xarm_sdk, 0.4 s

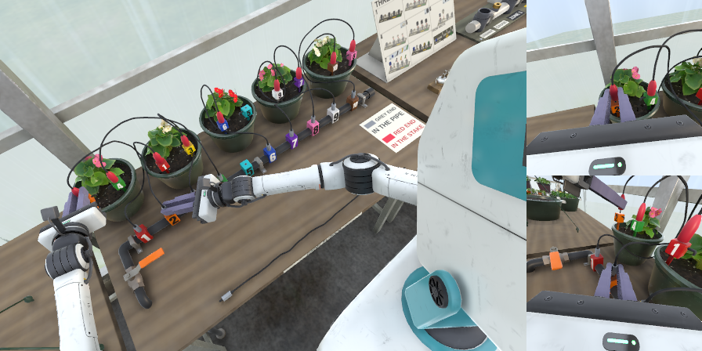R 673 202 84, 60 72 -33, 77 -64 1, 13. L 798 362 197, 93 -17 -33, -17 -98 0, 17. Base. Camera 133 165 813, 49 -28 -83, -63 -77 -12
right.set_servo_cartesian([673.4, 202.1, 83.6, 179.1, -70.6, 51.1])
right.set_gripper_position(88)
left.set_servo_cartesian([797.8, 362.0, 197.1, 179.3, -70.4, -9.4])
left.set_gripper_position(114)
base.move(0.0, 0.0, 0.0)

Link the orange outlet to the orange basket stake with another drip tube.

right.set_servo_cartesian([672.8, 200.8, 72.7, 179.3, -70.0, 50.8])
right.set_gripper_position(0)
left.set_servo_cartesian([797.4, 362.0, 188.7, 179.1, -70.1, -9.2])
left.set_gripper_position(2)
